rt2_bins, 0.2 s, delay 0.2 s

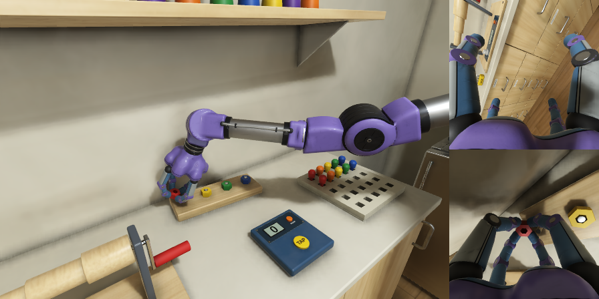R 876 -470 67, 42 -10 -90, -55 76 -35, 27, tips 0 -22 178, 22 0 178, -1 25 178, -25 1 178. L 694 356 39, 34 -78 -52, -94 -26 -22, 195, tips 0 110 179, 110 0 179, 0 -110 179, -110 0 179. Camera 685 167 519, 3 -90 -43, -100 -1 -4

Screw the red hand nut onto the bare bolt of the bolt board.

0 115 131 127 128 128 128 239 128 128 128 128 128 128 128 128 128 128 128 128 128 128 128 128 128 128 0 128 128 128 128 128 128 128 128 128 128 128 128
